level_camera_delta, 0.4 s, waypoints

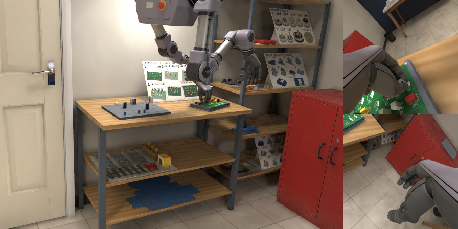R 402 281 1735, -11 98 -18, 69 21 69, 60, tips 15 9 125, 24 84 126, 5 84 125, -14 85 122, -36 84 110. L 239 515 2166, 5 100 -2, -76 5 65, 3, tips 15 -37 124, 21 -55 125, 5 -57 125, -12 -43 56, -28 -40 51. Base. Camera 564, 2 27 96, 100 -6 0

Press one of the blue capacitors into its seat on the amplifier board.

R500500500500500500501t500500500i500500500m500499500r500501500l500500500 L498506499500500500497t501484494i499509497m500510495r500500500l500500500 B500500500
